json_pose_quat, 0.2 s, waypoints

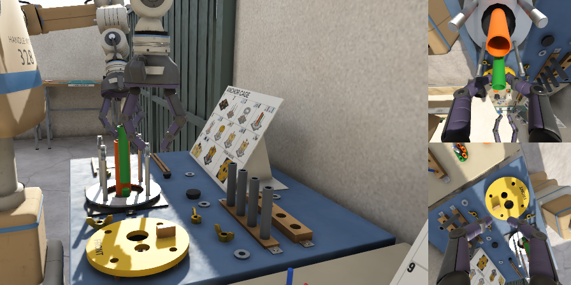R 307 -299 221, 0 0 -100, -87 50 0, 26, tips 0 -22 146, 0 21 146. L 294 -25 183, -1 -47 -88, 100 -1 0, 19, tips 0 16 145, 0 -19 146. Base. Camera 182 -869 367, 38 89 -24, 92 -38 3
{"right": {"position": [0.307, -0.299, 0.221], "rotation": [0.000, -0.500, 0.866, -0.002], "gripper": 0.026, "thumb": [0.000, -0.022, 0.146], "index": [0.000, 0.021, 0.146]}, "left": {"position": [0.294, -0.025, 0.183], "rotation": [0.171, 0.688, 0.684, -0.174], "gripper": 0.019, "thumb": [0.000, 0.016, 0.145], "index": [0.000, -0.019, 0.146]}, "base": [0.000, 0.000, 0.000]}

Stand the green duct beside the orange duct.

{"right": {"position": [0.307, -0.300, 0.221]}, "left": {"position": [0.294, -0.025, 0.180], "rotation": [0.172, 0.688, 0.684, -0.174], "gripper": 0.004, "thumb": [0.000, 0.002, 0.140], "index": [0.000, 0.004, 0.136]}}
